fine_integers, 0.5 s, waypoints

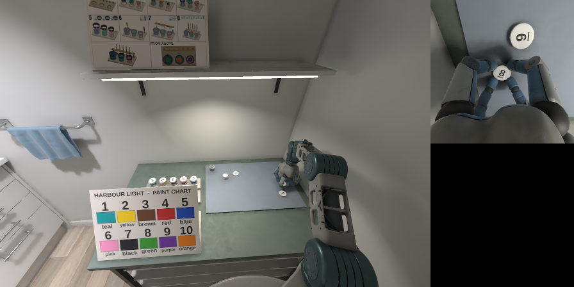R 636 -262 827, 1 0 -100, 67 74 0, 35, tips 0 -28 158, 27 0 158, 0 26 158, -27 0 158. Base. Camera 26 162 1565, 81 -1 -59, -2 -100 0
63576,-26245,82741,11201,29260,-3,3479,0,-2754,15813,2727,0,15783,0,2625,15835,-2722,0,15768,0,0,0

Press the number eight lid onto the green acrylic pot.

63201,-24866,84510,11229,29302,-22,1894,0,-2318,15628,2197,0,15597,0,2225,15635,-2107,0,15530,11,0,4
